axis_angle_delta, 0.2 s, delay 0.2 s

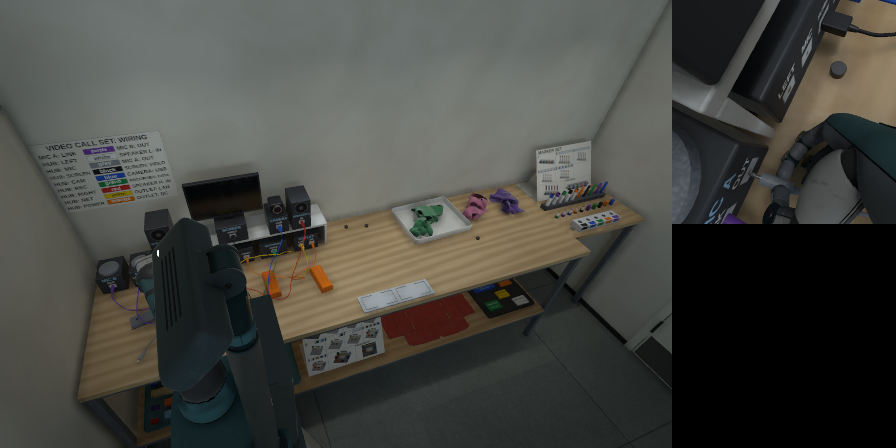R 291 -711 34, 67 -45 -59, -69 -7 -72, 1, tips 17 35 106, 21 56 108, 7 45 62. Base. Camera -77 494 1282, -28 -70 -66, -94 34 3

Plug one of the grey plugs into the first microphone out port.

position: -0.1 0.1 -0.1; rotation: -0.09 -0.38 0.92 0.1; gripper: 0.0; thumb: 0.2 0.6 -0.3; index: -0.1 -0.7 -0.5; middle: 0.0 0.0 0.0
base: 0.0 0.0 0.0
